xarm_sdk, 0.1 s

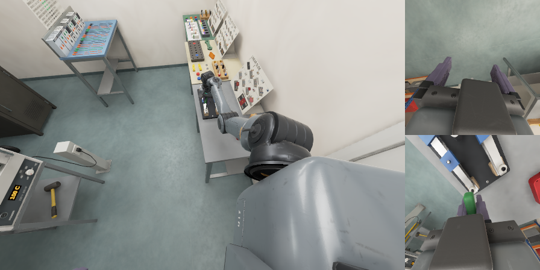R 300 -769 1003, 0 0 -100, -100 9 0, 20. L 579 275 1051, 0 0 -100, 0 -100 0, 94. Base. Head -77 60. Camera 175 -65 1755, 11 -49 -87, -98 -22 0
right.set_servo_cartesian([300.4, -768.9, 1002.7, -179.9, 0.1, -95.2])
right.set_gripper_position(178)
left.set_servo_cartesian([579.1, 274.7, 1051.2, 180.0, 0.0, 0.0])
left.set_gripper_position(850)
base.move(0.0, 0.0, 0.0)
head.move(-77.4, 60.2)

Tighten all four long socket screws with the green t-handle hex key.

right.set_servo_cartesian([300.3, -768.0, 1001.0, -179.9, 0.1, -99.2])
right.set_gripper_position(1)
left.set_servo_cartesian([579.1, 275.0, 1051.3, 180.0, 0.0, 0.0])
base.move(0.0, 0.1, 0.0)
head.move(-77.3, 60.2)
